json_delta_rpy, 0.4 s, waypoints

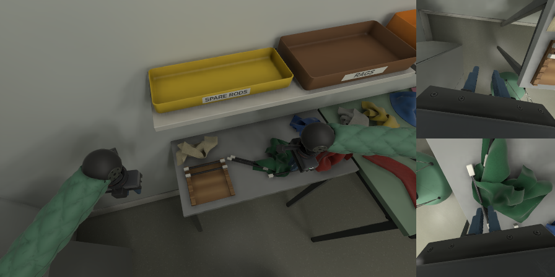R 649 -153 48, 0 0 -100, 100 -3 0, 12. L 666 438 97, 0 0 -100, -10 -100 0, 31. Base. Camera 417 211 748, 52 -9 -85, -21 -98 -3

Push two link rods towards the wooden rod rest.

{"right": {"position": {"x": 14.1, "y": -10.8, "z": 5.4}, "rotation": {"roll": 0.0, "pitch": 0.0, "yaw": -1.0}, "grip": 0.14}, "left": {"position": {"x": -16.3, "y": -66.8, "z": -12.5}, "rotation": {"roll": 0.1, "pitch": -0.1, "yaw": 9.8}}, "base": {"forward": -0.1, "left": 0.0, "turn_left": 0.0}}
